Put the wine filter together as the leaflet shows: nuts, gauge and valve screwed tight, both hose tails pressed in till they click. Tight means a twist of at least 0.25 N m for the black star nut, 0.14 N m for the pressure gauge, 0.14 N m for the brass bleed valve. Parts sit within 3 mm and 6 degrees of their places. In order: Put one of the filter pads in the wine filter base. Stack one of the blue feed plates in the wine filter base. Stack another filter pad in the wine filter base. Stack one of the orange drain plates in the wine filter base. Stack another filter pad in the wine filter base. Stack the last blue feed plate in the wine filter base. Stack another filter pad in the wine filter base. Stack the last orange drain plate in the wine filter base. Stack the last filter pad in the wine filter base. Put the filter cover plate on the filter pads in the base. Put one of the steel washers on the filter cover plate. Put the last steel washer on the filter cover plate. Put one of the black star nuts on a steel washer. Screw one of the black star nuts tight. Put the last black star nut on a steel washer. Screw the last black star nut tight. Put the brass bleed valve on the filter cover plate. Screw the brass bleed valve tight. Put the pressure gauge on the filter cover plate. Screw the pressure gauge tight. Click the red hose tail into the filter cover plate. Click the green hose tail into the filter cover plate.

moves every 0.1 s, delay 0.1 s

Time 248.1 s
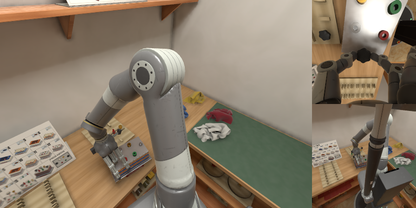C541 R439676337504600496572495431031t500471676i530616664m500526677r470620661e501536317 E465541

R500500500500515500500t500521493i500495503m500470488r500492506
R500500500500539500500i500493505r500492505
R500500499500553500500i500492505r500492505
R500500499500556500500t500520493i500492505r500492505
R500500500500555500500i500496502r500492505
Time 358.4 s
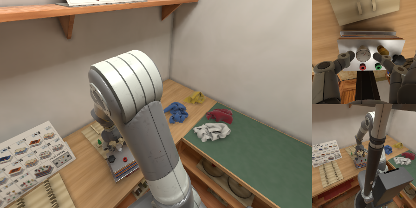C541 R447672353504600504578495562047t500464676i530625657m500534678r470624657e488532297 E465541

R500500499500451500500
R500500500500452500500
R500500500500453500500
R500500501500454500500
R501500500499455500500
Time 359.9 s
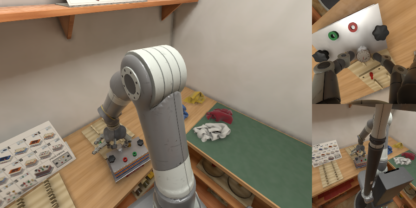C541 R446672353495600499404495473047t500464676i530625657m500534678r470624657e499532306 E465541

hold
R500500500500499500500
hold
Rt500502500m500498500
Rt500505500m500496500
Rm500496500
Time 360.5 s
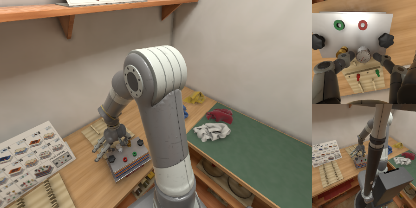C541 R446672353495600497415495448046t500464676i530625657m500534678r470624657e500533308 E465541

Rt500505500m500496500
Rt500499500m500496500
Rt500503499i500499501m500495499r500499501
R500500500t500510497i500493506m500486496r500494505
Rt500518494m500476491r500493506
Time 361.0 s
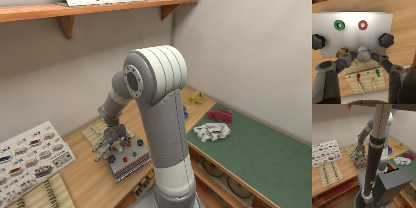C541 R446672353495600497415495448037t500468676i530624657m500528678r470624657e500533308 E465541

R500500500500501500500t500519494i500492506m500474490r500492506
R500499500500517500500t500519494i500492506m500474490r500492506
R500499500500536500500t500518495i500492506m500475491r500492506
R500499500500545500500t500517495i500492505m500477492r500492505
R500499500500546500500t500516495i500492505m500478492r500492505
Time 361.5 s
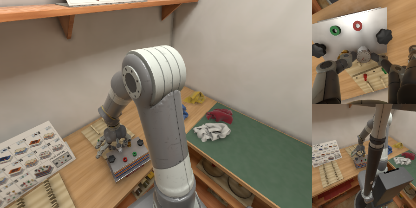C541 R446673353495600499404495473032t500470675i530613666m500526677r470613666e499532306 E465541

R500500500500546500500t500515496i500492505m500479493r500492505
R500500500500546500500t500514496i500492505m500481493r500492505
R500499500500546500500t500513496i500492504m500482494r500492504
R500500500500546500500t500512497m500483495r500493503
R500500500500546500500i500496502r500494502
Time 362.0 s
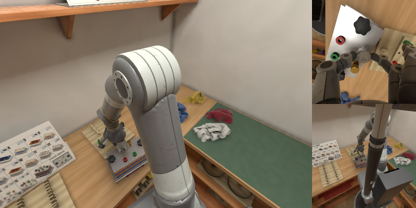C541 R446673353496600503419495559032t500470675i530600674m500526677r470601674e496532302 E465541

R500499500500546500500i500496501m500484495r500496502
R500500500500545500500t500511497i500497501r500498501
R501500500500545500500t500510497m500485495
R501500500500547500500m500486495
R501500500500548500500m500486496
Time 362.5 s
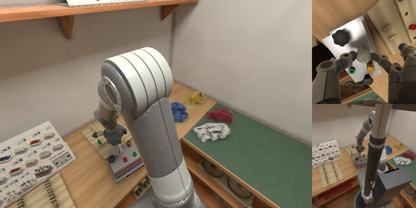C541 R446673353499600505486495599033t500470676i530595676m500526677r470595676e492532299 E465541

R501500500500548500500
R501500500500549500500
R501500500500550500500
R501500500500551499500
R501500500500552499500t500509497m500487496
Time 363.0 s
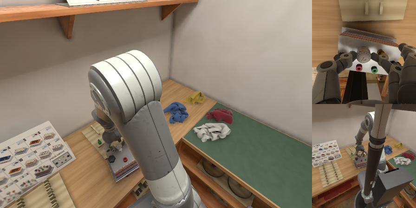C541 R447673353504600503578495562033t500470676i530595676m500526677r470594676e487533297 E465541

R501500500500554500500
R501500499500555500500
R500500499500555500500t500511497m500486496
R500500499500555500500
R500500499500555500500m500485495
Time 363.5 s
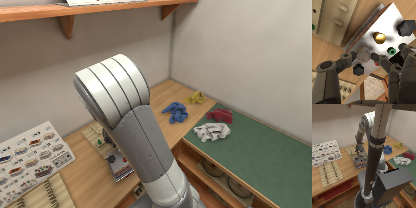C541 R447673353505600498593495463033t500470676i530595676m500526677r470594676e482534296 E465541

R500500499500546500500m500486495
R500500500500524499500
hold
hold
Rt500510497m500487496
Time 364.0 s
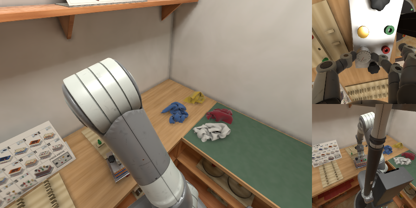C541 R446673353503600495552494415033t500470676i530595676m500526677r470594676e479535294 E465541

Rt500504499m500495499
Rt500499500m500501500
Rt500498500m500502500
Rt500497500m500503500
Rt500496500m500504500
Rt500496500
Rt500498500i500509496m500503500r500509496
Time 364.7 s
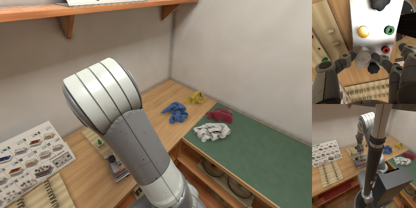C541 R446673353503600495552494415040t500466676i530595676m500530678r470594676e479535294 E465541

R500500500500498500500t500499500i500519490m500502500r500519490
R500498500500481500500i500520488m500502500r500520488
R500496500500460501500i500516489r500516489
R500497500500449501500i500512490r500513490
R501499500500446500500i500509493r500509493
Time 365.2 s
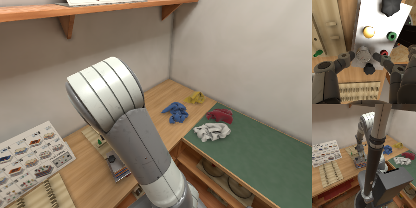C541 R446672353504600497576495435045t500464676i530615665m500533678r470615665e481534294 E465541

R500500500500446500500
R500500500500446500500i500503498r500502498
R500499500500446500500r500501499
R500499500500446500500r500501499
R500500500500447500500
